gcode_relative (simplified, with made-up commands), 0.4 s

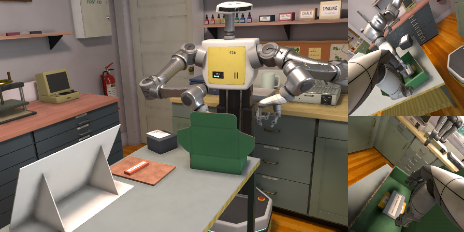R 594 91 113, 1 0 -100, -5 100 0, 93, tips 10 -3 133, 25 106 135, 7 105 135, -11 106 131. L 560 296 205, 0 -9 -100, 3 100 -9, 15, tips 15 -29 134, 16 -73 136, 7 -47 80, -11 -43 71. Base. Camera 1818 476 637, -86 -42 -30, -42 91 -5

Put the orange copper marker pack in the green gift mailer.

T1 G91 G1 X0.1 Y-79.3 Z22.4 A0.2 B0.2 C-2.9 S87.7
T1 M100 (thumb) 0.3 5.1 -0.7
T1 M100 (index) 0.7 -2.4 0.8
T1 M100 (middle) -0.9 -3.8 0.0
T1 M100 (ring) 0.0 -2.9 0.0
T2 G91 G1 X0.0 Y-0.4 Z0.1 A0.0 B0.0 C0.0 S15.2
